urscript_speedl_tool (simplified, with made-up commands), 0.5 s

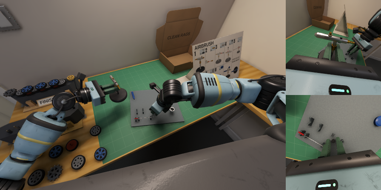R 63 506 311, -23 96 19, 64 0 77, 19. L -127 373 358, 81 21 55, 56 1 -83, 13. Base. Head -11 50. Camera 1345, 0 77 64, 100 0 0

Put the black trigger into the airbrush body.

right: speedl(in_tool([0.005, 0.000, -0.018, 0.00, 0.00, 0.00]), a=5)
right: rq_move(236)
left: speedl(in_tool([0.000, 0.000, 0.000, 0.00, 0.00, 0.00]), a=5)
left: rq_move(254)
set_base([0.000, 0.000, 0.000])
set_head([0.00, 0.00])
